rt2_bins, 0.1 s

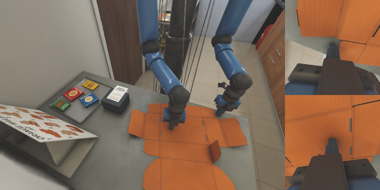R 445 -65 15, 0 0 -100, -5 -100 0, 0. L 351 202 14, 0 -1 -100, -5 -100 1, 0. Base. Camera 791 -178 610, -68 -6 -73, -6 100 -2

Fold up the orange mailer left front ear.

0 128 128 128 128 128 128 255 128 126 127 128 128 128 255 128 128 128
